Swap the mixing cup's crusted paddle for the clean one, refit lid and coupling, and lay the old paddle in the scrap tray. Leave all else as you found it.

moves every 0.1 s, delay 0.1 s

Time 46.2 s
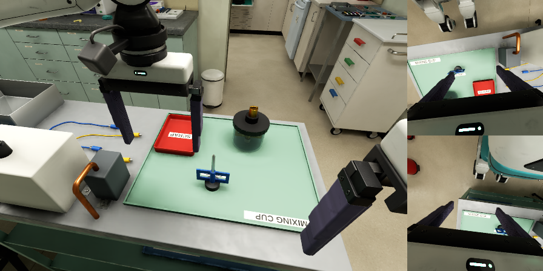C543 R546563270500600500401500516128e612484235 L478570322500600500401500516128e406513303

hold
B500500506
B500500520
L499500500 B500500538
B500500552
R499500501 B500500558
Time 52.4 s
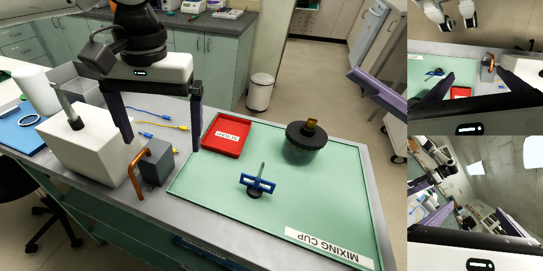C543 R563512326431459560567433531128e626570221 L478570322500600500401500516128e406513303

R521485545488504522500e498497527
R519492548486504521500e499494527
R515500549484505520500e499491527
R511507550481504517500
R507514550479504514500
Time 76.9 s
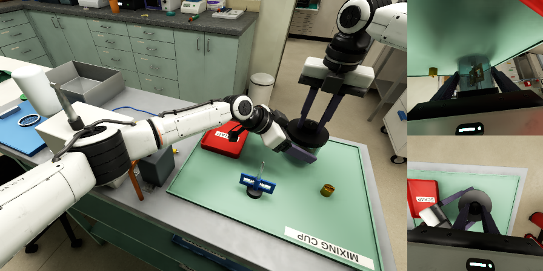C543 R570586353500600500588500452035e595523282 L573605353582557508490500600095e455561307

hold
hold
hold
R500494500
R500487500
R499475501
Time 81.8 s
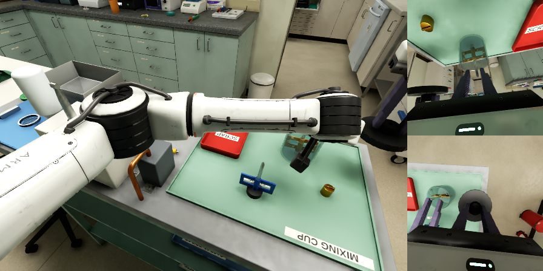C543 R603572337500600500588500452035e615518264 L570586354537564567413500549030e470543306

L500501501
hold
L500500501500500500470
hold
hold
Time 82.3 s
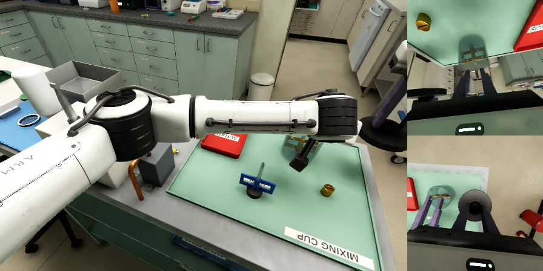C543 R603572337500600500588500452035e615518264 L571587354537564567413500549025e470543306

hold
hold
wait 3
L500494500
L500487499
L500476499
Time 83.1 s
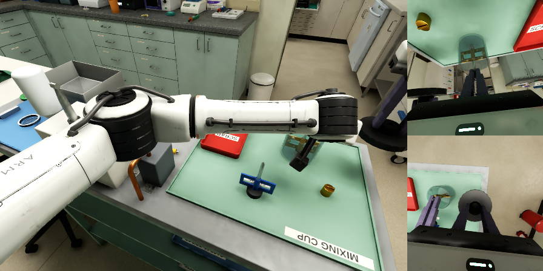C543 R603572337500600500588500452035e615518264 L571585354537564567413500549007e470542306

L500466500e499480501
L500458500
L498457500501501501500
L492465502504509506500
L483477504507517513500
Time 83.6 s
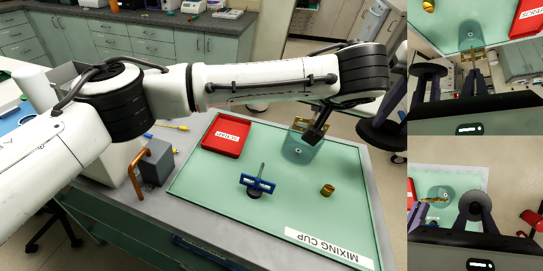C543 R603573337500600500588500452035e615518264 L570566354538564567414498551007e469531307

L476491505509524518500
L473500505511528521500e464488510
L471504506512529523500
L471504506512529524500
L471504505512530523500
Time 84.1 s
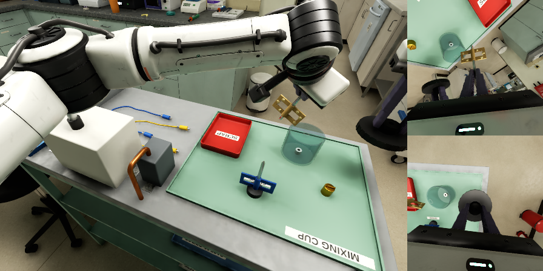C543 R603572337500600500588500452035e615518264 L556562357544567560455459579007e450524311

L471505505512530523500
L471507506512530523500
L472509505512530524500
L473511505512529524500e481492499
L475513504512529523500e485493499
